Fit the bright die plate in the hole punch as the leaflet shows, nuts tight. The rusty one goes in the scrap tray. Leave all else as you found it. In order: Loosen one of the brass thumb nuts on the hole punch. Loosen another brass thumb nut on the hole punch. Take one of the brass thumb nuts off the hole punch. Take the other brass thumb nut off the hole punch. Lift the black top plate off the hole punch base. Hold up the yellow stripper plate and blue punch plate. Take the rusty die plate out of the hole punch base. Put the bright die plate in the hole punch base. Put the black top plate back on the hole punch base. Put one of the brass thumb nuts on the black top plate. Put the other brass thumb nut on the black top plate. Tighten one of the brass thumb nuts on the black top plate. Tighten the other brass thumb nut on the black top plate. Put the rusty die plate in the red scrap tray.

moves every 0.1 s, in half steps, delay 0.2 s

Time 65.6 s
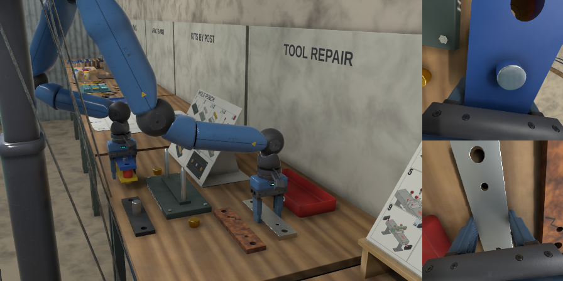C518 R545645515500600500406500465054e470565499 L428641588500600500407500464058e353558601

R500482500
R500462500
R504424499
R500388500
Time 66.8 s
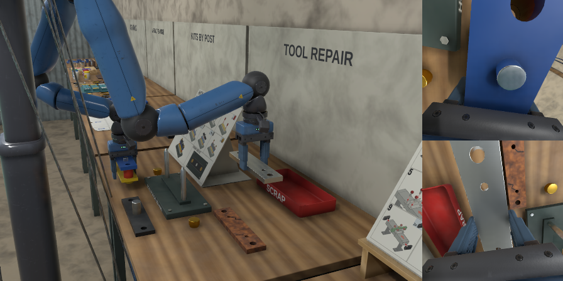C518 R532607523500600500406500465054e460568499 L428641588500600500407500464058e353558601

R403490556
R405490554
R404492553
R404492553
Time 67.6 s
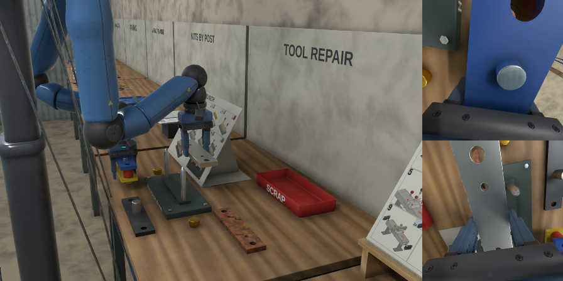C518 R491606548501600499406500465054e438571493 L428641588500600500407500464058e353558601

R444502530
R471508516
R491504505
R497496500
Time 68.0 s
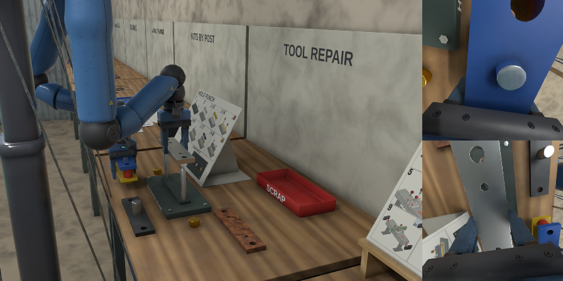C518 R476607556500600500406500465054e437571490 L428641588500600500407500464058e353558601

hold
hold
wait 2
R497490497
hold
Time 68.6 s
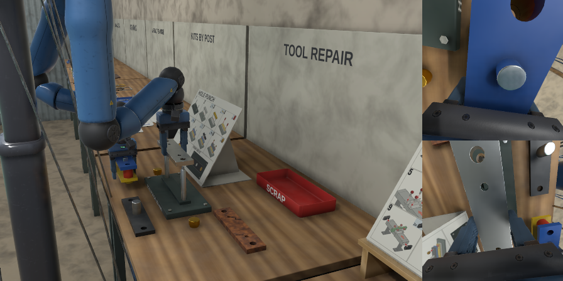C518 R476609556500600500406500465054e436571490 L428641588500600500407500464058e353558601

hold
hold
R497502500
R496512501
R497518500
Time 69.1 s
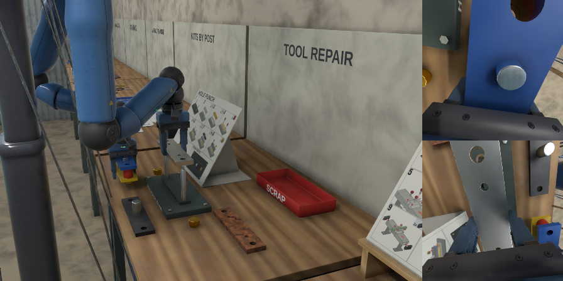C518 R476609556500600500406500465054e436571489 L428641588500600500407500464058e353558601

R499520498
R497526497
R497528497
R499536498500500500500
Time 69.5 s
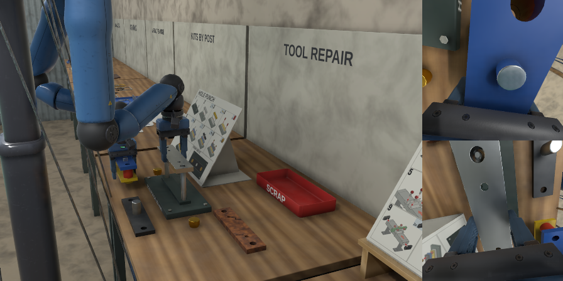C518 R475615557500600500406500465054e436571488 L428641588500600500407500464058e353558601

R499544498
R497548500
R499544498
R499538498
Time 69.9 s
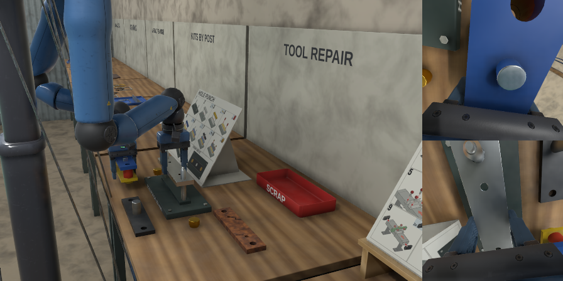C518 R475626557500600500406500465054e435571487 L428641588500600500407500464058e353558601

R499532498
R497522500
R497512500
R499500498
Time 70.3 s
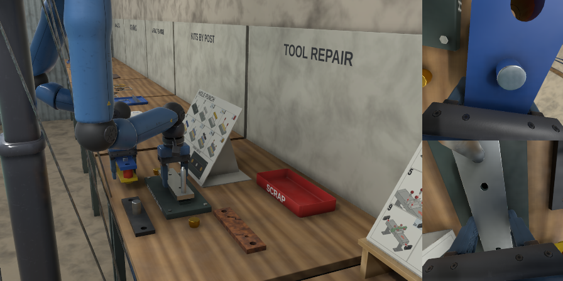C518 R475636557500600500406500465054e435571487 L428641588500600500407500464058e353558601

R499494498
hold
hold
R499502498500500500518
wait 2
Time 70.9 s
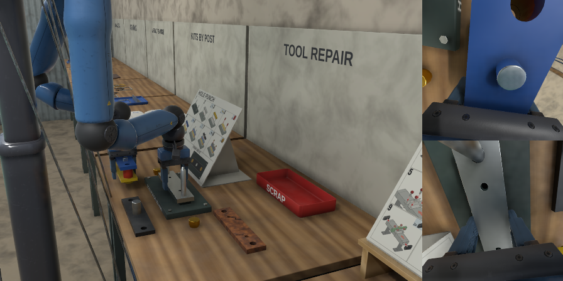C518 R475638557500600500406500465054e435571488 L428641588500600500407500464058e353558601

hold
hold
hold
R497490497
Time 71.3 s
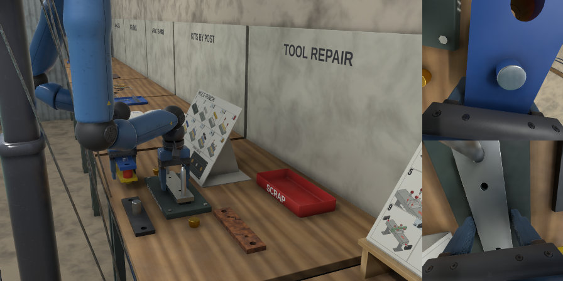C518 R475638557500600500406500465071e435571488 L428641588500600500407500464058e353558601

R497474497
R495450494500500500504 L499478498
R493422488 L499462498
R480414470 L502436499
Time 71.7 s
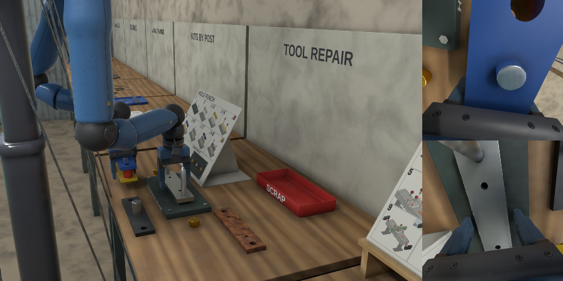C518 R475636557500600500406500465072e435571487 L428641588500600500407500464058e353558601

R463426445 L502410496
R448450426 L513394487
R440476414 L531392475
R437496407 L554410461
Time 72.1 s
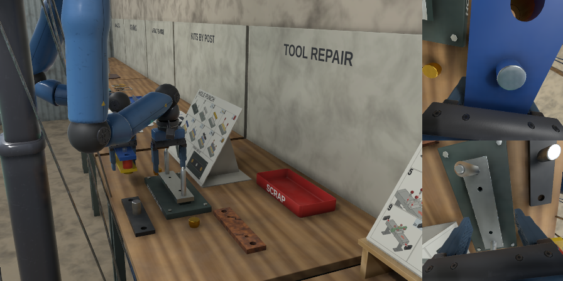C518 R471619550500600500406500465076e431570481 L428630588500600500407500464058e350557602

R438504408 L575436449
R446520418 L588460441
R457546434 L593476437
R470556457 L593484437
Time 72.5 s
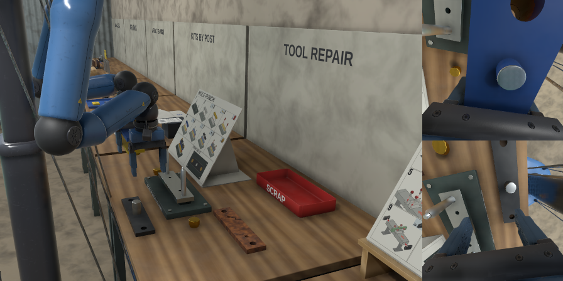C518 R457616531500600500406500465076e422563459 L438614581500600501407500464058e363563605

R485548479 L592486438
R494530492 L590486439
R496512498 L586484440
L572484449
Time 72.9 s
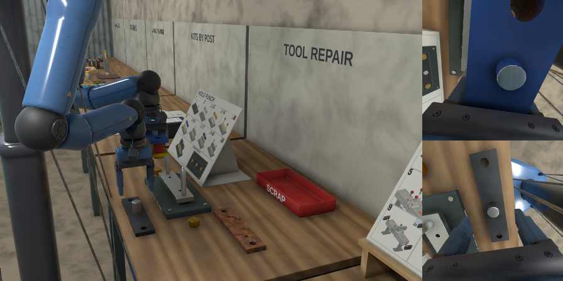C518 R451627521500600500406500465076e419557448 L459613567499600501407500464058e387570598

L552484463
L529484479
hold
L500484500
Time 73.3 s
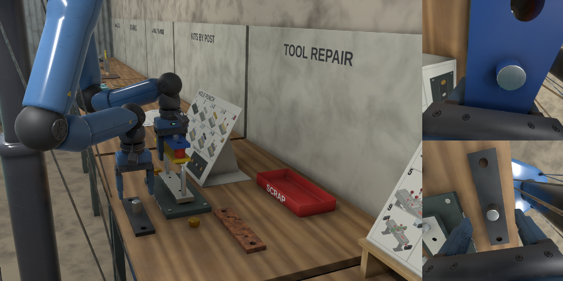C518 R450628520500600500406500465076e419557448 L475613556499600501407499464058e404571590

hold
hold
hold
hold
